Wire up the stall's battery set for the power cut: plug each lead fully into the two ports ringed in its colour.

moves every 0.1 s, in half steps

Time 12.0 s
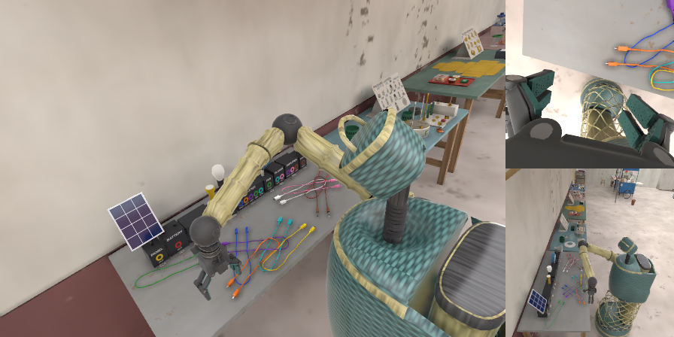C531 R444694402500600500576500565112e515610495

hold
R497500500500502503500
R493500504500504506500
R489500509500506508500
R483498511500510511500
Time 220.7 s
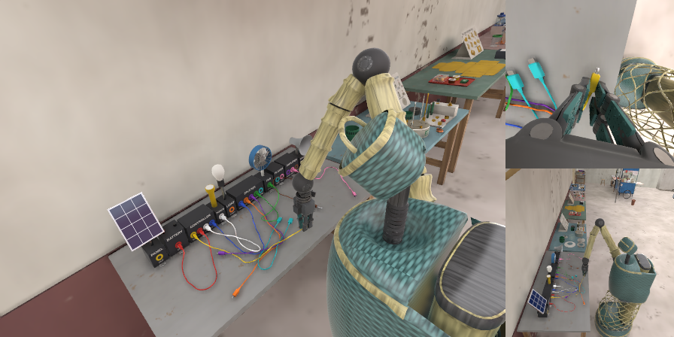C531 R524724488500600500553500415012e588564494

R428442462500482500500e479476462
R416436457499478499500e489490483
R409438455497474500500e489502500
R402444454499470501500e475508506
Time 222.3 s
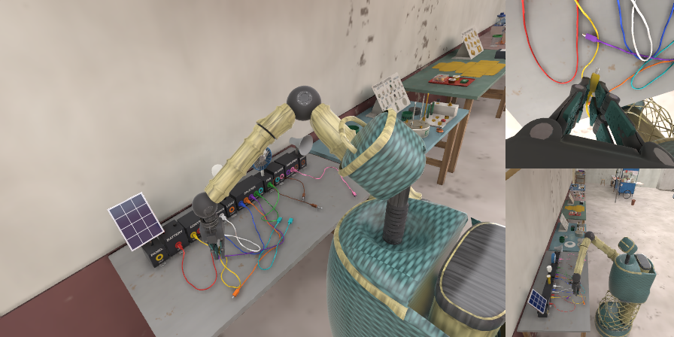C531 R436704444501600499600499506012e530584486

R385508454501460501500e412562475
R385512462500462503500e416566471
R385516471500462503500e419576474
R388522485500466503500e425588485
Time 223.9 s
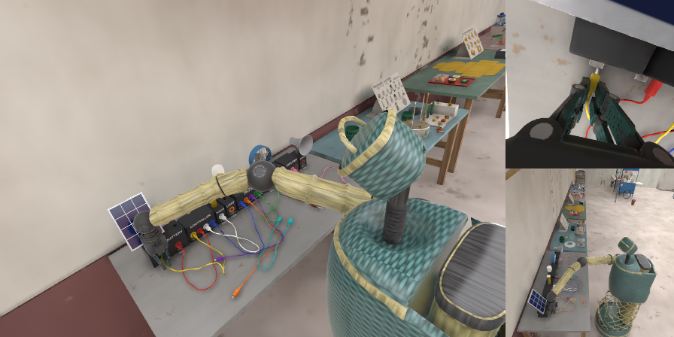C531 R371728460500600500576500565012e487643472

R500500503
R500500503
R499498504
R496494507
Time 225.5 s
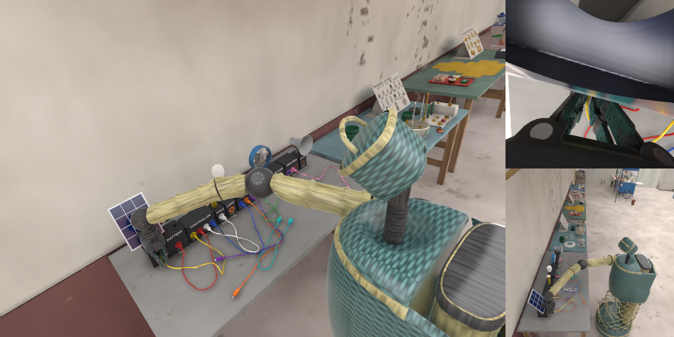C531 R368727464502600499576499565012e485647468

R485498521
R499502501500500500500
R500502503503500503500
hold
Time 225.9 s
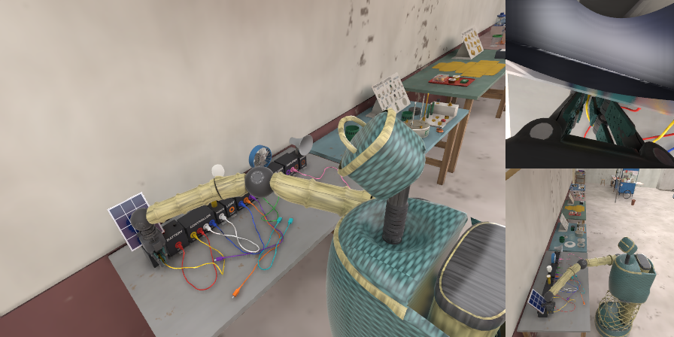C531 R368727464501600499576499565012e485646469

R499500504
hold
hold
R501498504501500504500
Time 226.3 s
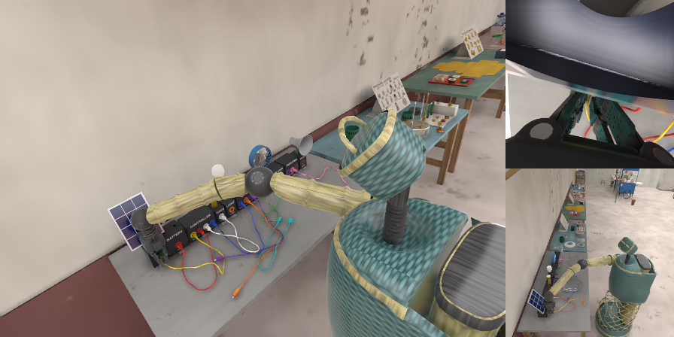C531 R368727464501600499576500565012e485647468

R503498503
R501498504501502501500
hold
hold
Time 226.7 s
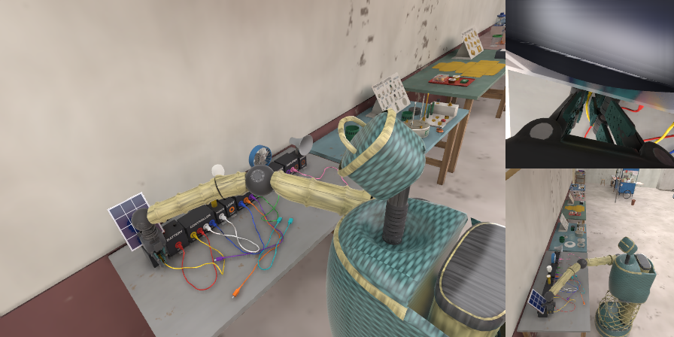C531 R368727464500600499576500565012e486645470

R500498503501500501512
hold
hold
R500500500
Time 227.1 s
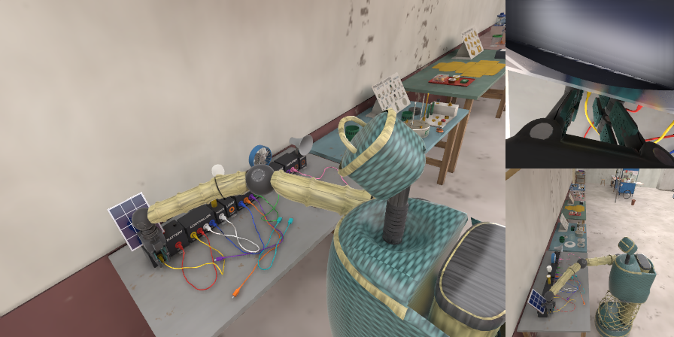C531 R368727464500600500576500565024e486645470

R500496500501500499507
R506480494
R515466490500502500500
R542460500500506500500
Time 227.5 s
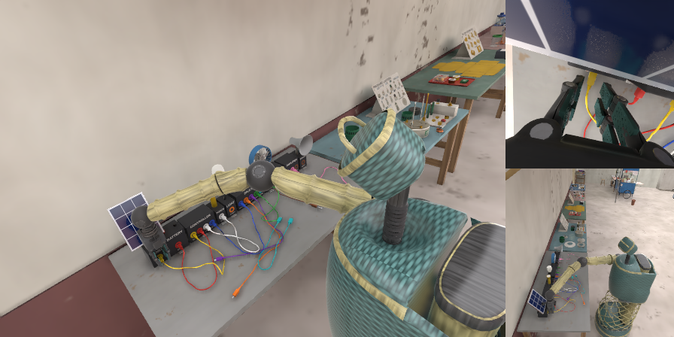C531 R370722463500600500577500564031e487641471

R571466514500510500500e557428568
R596480531499518501500e575426589
R613492542497524500500e587424589
R620498546499528499500e588430579
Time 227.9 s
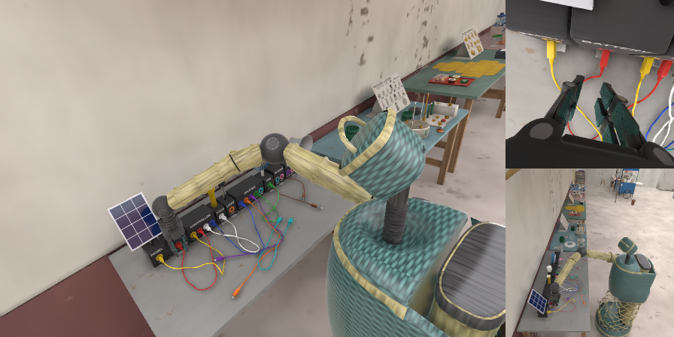C531 R392718470499600500586501552031e502624487

R618498543499532499500e587438569
R616500545499534499500e587442560
R619500547499538499500e587442552
R619500545499540499500e588444545
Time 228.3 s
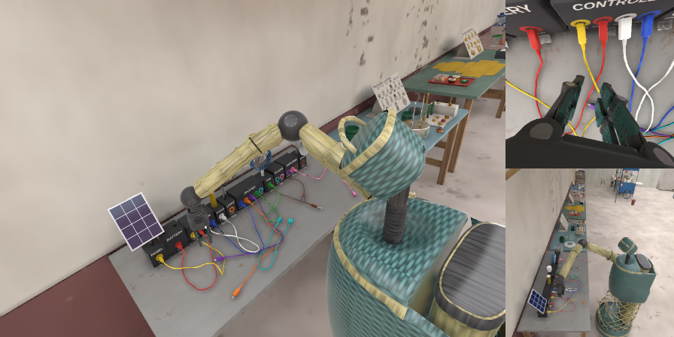C531 R414719479499600500595501531031e522610501

R619500545500540497500e589446538
R618500546500540497500e586450532
R616500545499542499500e588452528
R619500545499542499500e592454524
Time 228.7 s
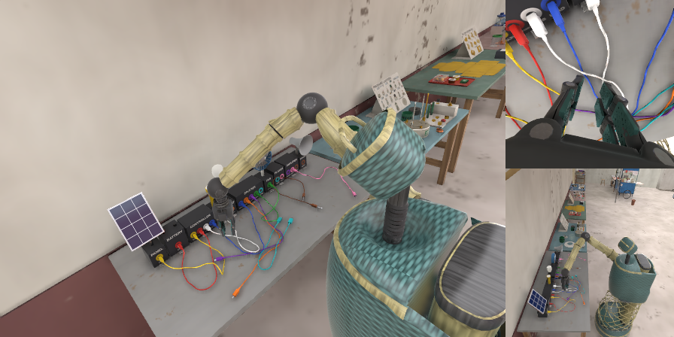C531 R443719490499600500600501497031e541598509

R619500545499540499500e591458519
R619500547500538497500e593460516
R618500546500536497500e593462514
R616502545500534497500e592468512
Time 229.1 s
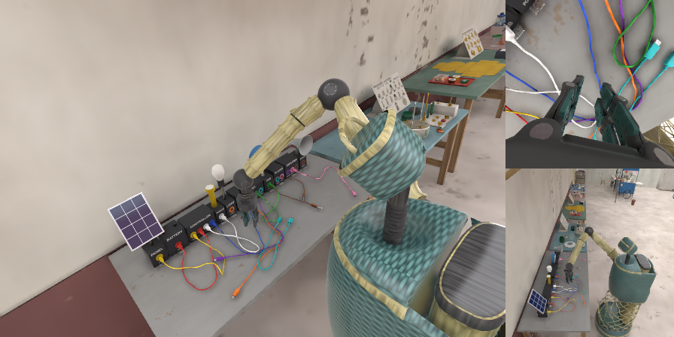C531 R469719500499600500595501469031e562590512

R616506545501530499500e591474511
R612514543500526500500e588482511
R602522539499522499500e575490509
R575522529500514497500e551498508
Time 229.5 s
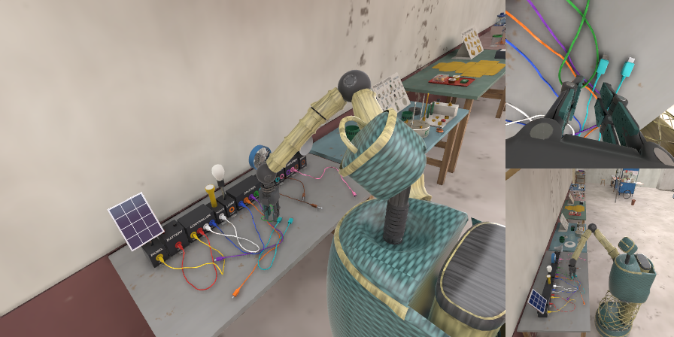C531 R492722509499600499588500452031e581585515

R547518518500506497500
R523510508
R507504501501502499500
hold
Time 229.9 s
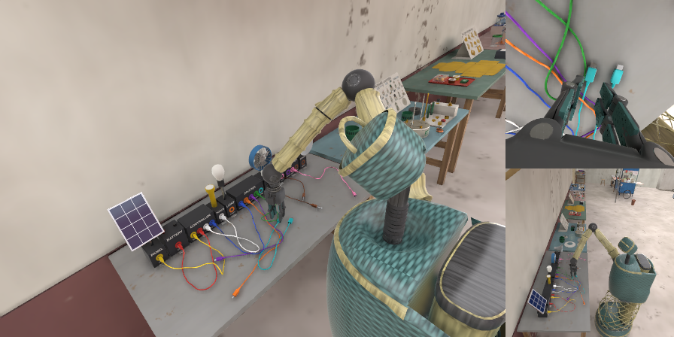C531 R496724511500600500587500450031e585585516

hold
hold
hold
R496512501
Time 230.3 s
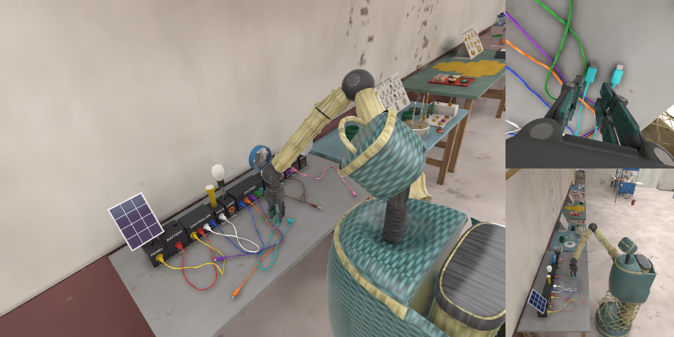C531 R496725511500600500587500450031e585585516

R494526503
R496536504e480518511
R497536503500502500500e480520511
R500532500
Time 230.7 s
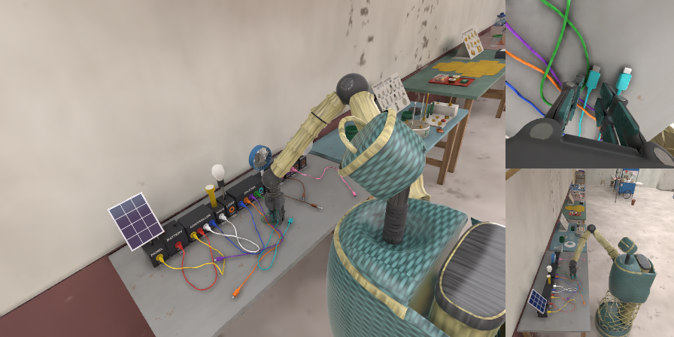C531 R496731512500600500586500449031e581589518

R499524499
R499512499
hold
hold
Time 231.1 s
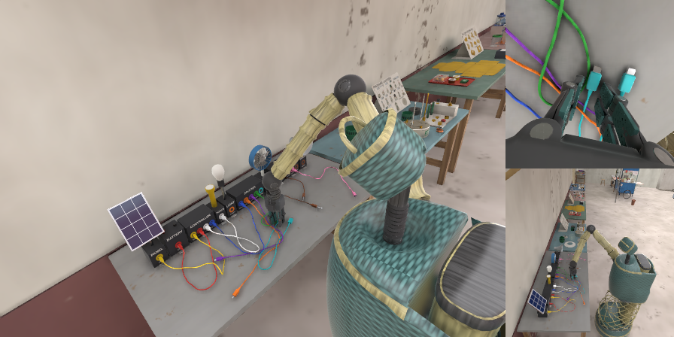C531 R495734512500600500586500449031e579590518

R500504500500500500469
hold
R501502499
hold
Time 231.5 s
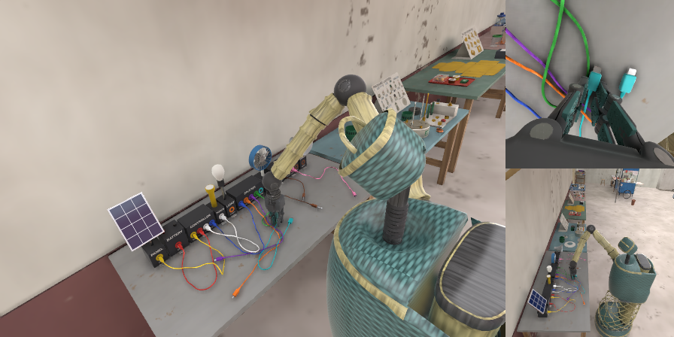C531 R495734512499600500586500449017e579590518

hold
hold
R501490499
R501478499
R501466499e521488496
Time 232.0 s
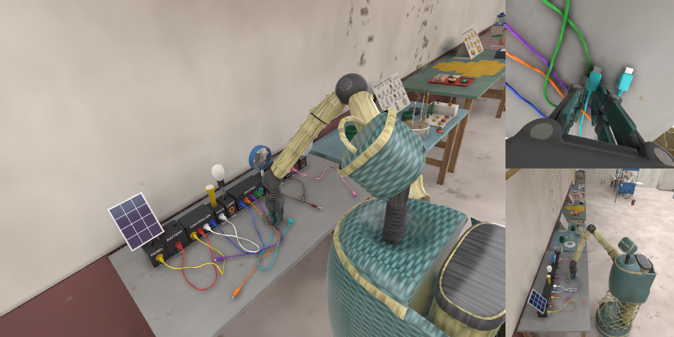C531 R495731512500600500586500449017e580589517

R500460500e525488497
R500474500
hold
hold
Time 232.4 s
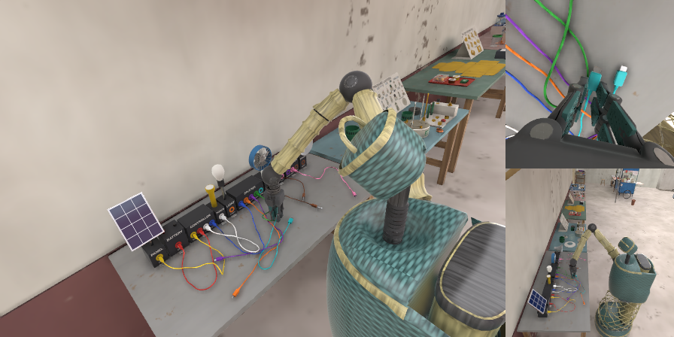C531 R496727512500600500586500449017e583587517

hold
hold
R499482516500490500500
R497466531500478500500
R496458547499462499500e547520521
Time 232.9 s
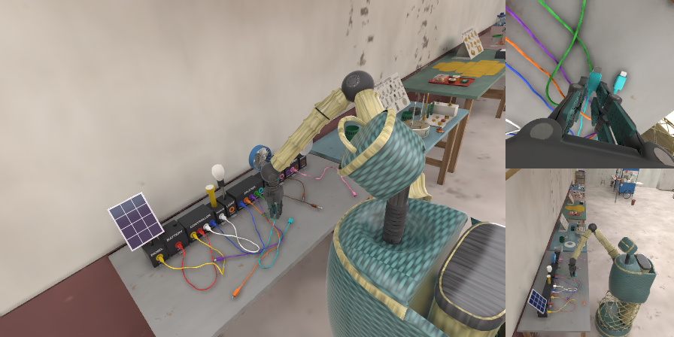C531 R495724514500600500589500454017e587587518

R496458558499448499500e550530527
R495464565500440500500e545534528
R495474565500438500500e536538529
R496490564500438500500e524542530
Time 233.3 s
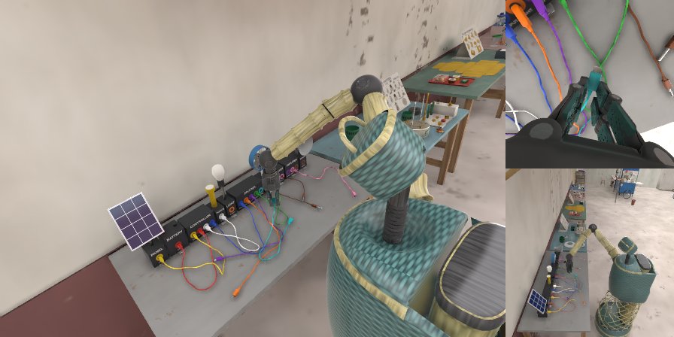C531 R494715529500600499600500499017e597595524

R493502564500438500500e517544528
R492518568500436500500e507552530
R489530576501432501500e500558531
R482540586501438501500e486560531
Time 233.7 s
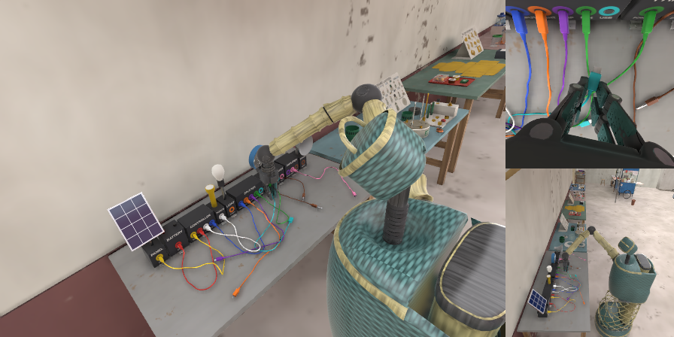C531 R493719544500600499589500546017e599607531

R476542586500454500500e475558528
R476534567503474500500e473542519
R482522541
R489508517
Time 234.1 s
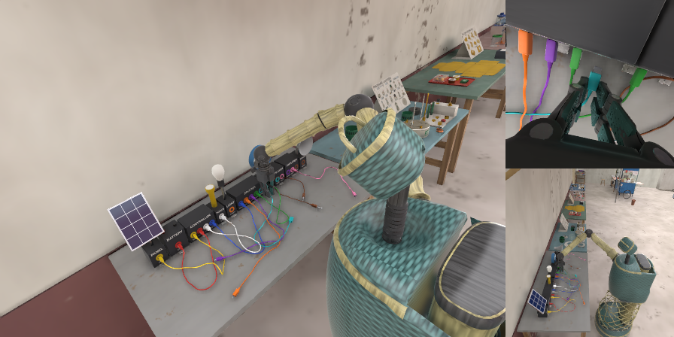C531 R488727560501600500576500565017e594616535

hold
R500500497500500500500
R500500497
R499498499
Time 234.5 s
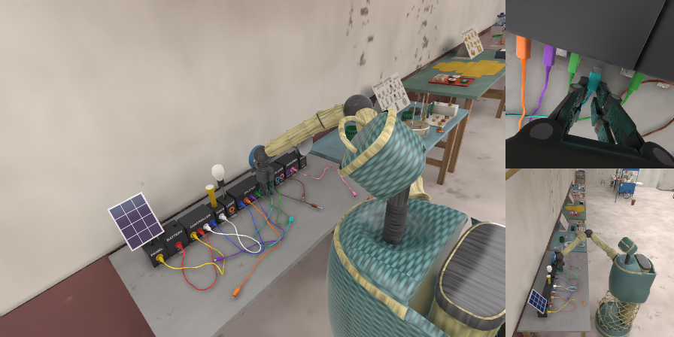C531 R488727560500600500576500565017e593616535

R496496501
R494496503
R493498504
R493500507
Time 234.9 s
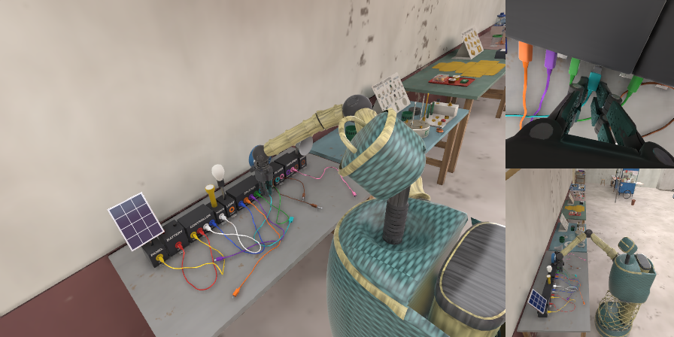C531 R487726561500600500576500565017e592616535

R492500509
R492498509
R493498507
R492500509
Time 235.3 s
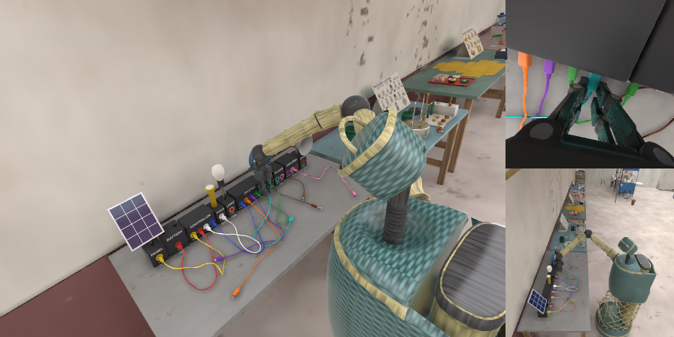C531 R486726562501600500576500565017e590617535

R489500511
R487500513
R485500516
R483502517503500503500
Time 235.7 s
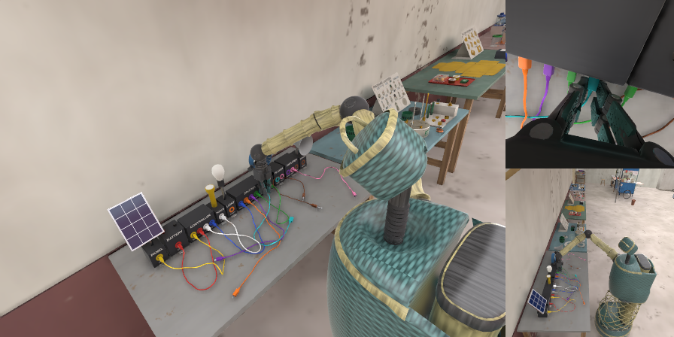C531 R485726563502600498576500565017e589618535

R499502501500500500500
R499502499503500503500
hold
hold
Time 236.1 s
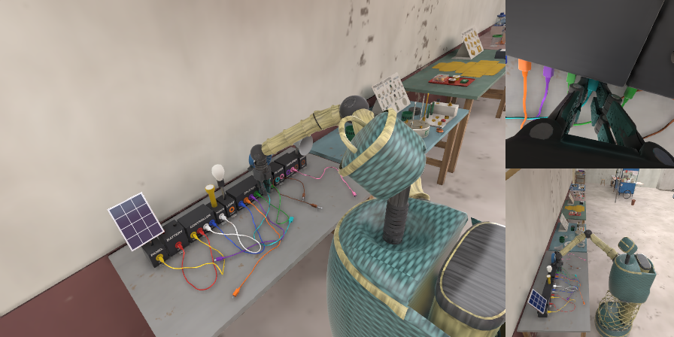C531 R485726563501600499577500564017e589617535

hold
R499500499
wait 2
R499500496501498501500
hold
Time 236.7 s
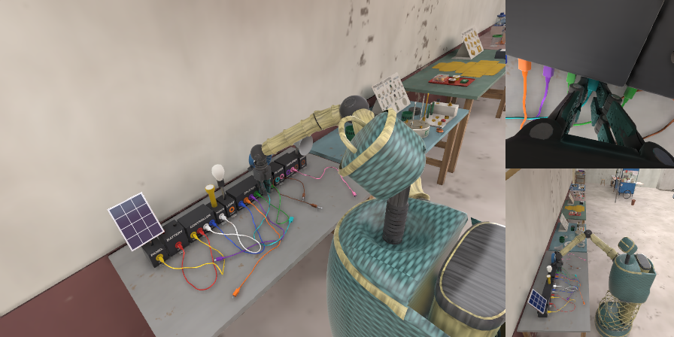C531 R485726563500600500576500565017e589616535

R499500499
R496498499
hold
hold
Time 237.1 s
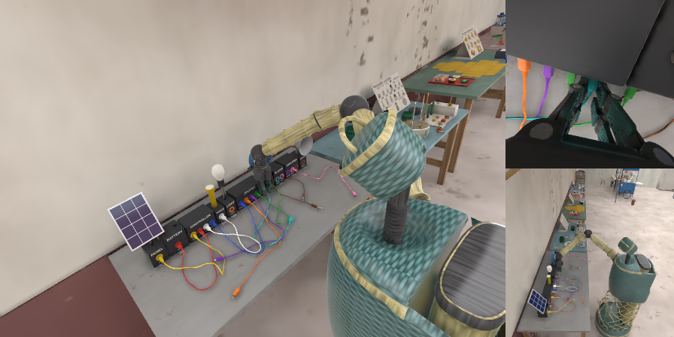C531 R485726563501600500576500565017e589616535

R497500497499500501510
R499500499499500501507
hold
hold
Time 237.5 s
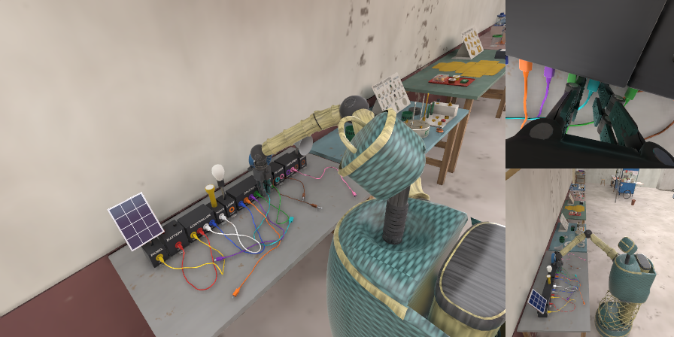C531 R484726563500600499576500565024e589617535

R501498499500500500476
hold
hold
hold
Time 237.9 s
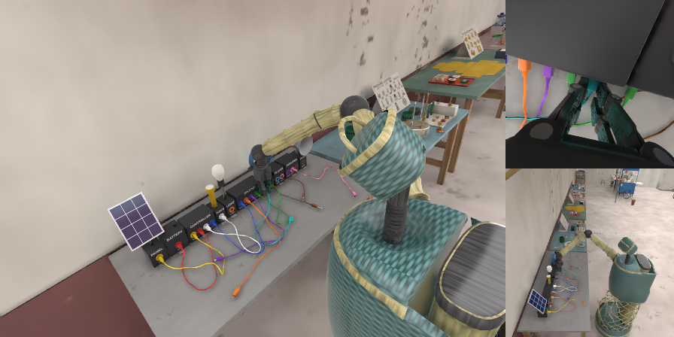C531 R485726563500600499577500564017e590617535

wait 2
R497498500
R494498503
R492498506501498501500
R489498511
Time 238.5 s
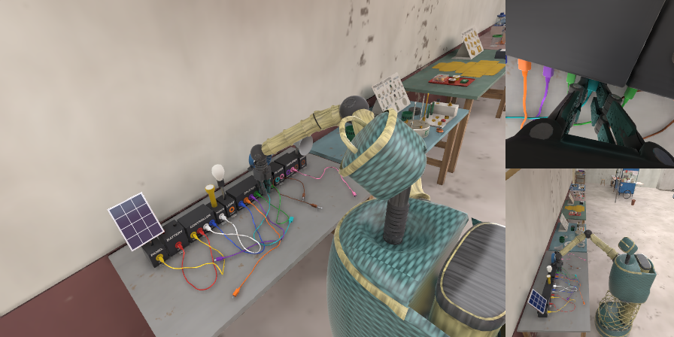C531 R485726563501600499576500565017e589617535

R486498514
R485500516
R483500517
R497500500501500501500
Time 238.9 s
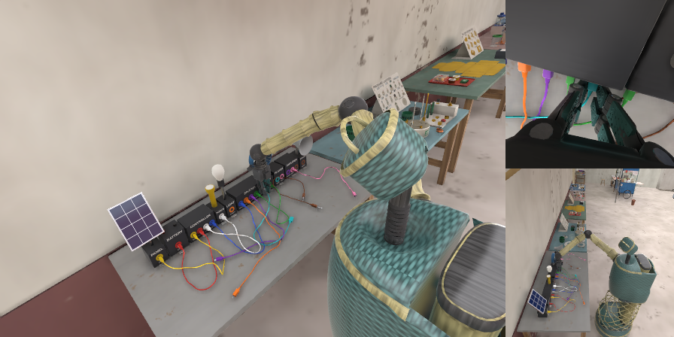C531 R484726564502600498576500565017e587618535

hold
hold
hold
hold
hold
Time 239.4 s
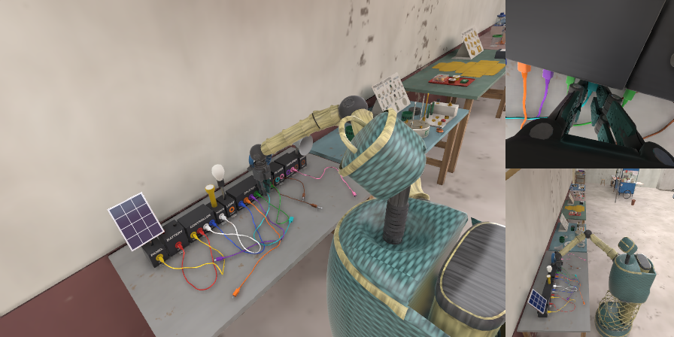C531 R484726564501600499576500564017e588617535

R497500500503498503500
R499500499
R497498500
hold
hold
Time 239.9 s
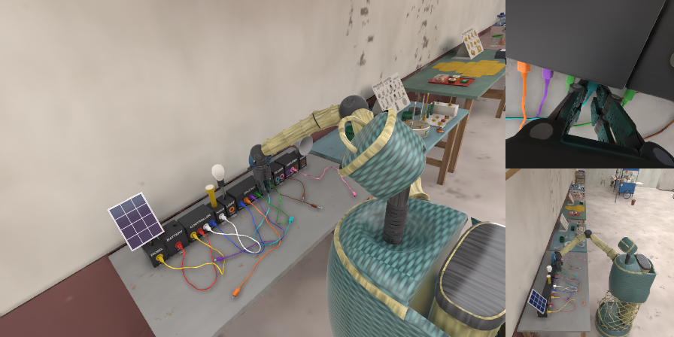C531 R484726564501600500576500565017e588616535

R499500499500500500500
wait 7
R500500500500500500512
hold
hold
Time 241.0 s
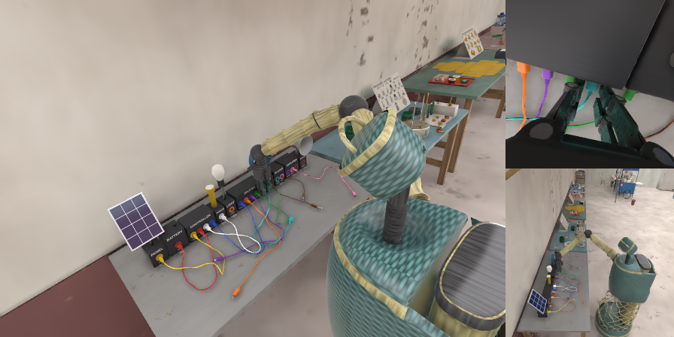C531 R484727564501600500576500565029e588616535

hold
R500494497
R504480493
R511466489501496501500
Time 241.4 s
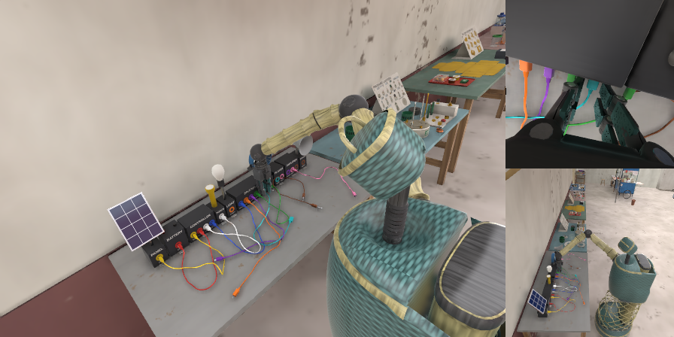C531 R485725563501600500576500565029e589615534

R528462489501482501500
R542466491500464500500e558494501
R552482495499448499500e567510507
R555494498499434499500e567516507
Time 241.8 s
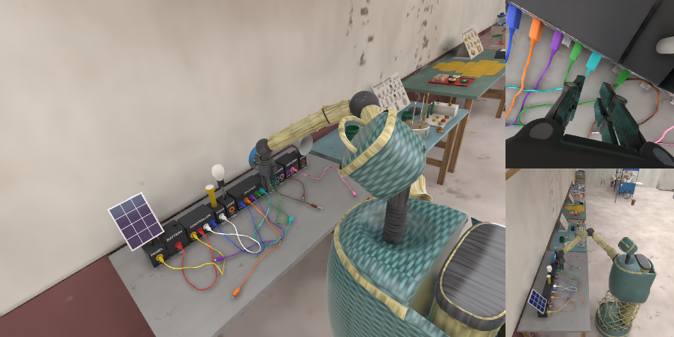C531 R493718562500600500558500582029e601613534

R552498501499428499500e564520507
R548498500499428499500e559520505
R547502498499426499500e555520504
R544502501500428500500e551520503
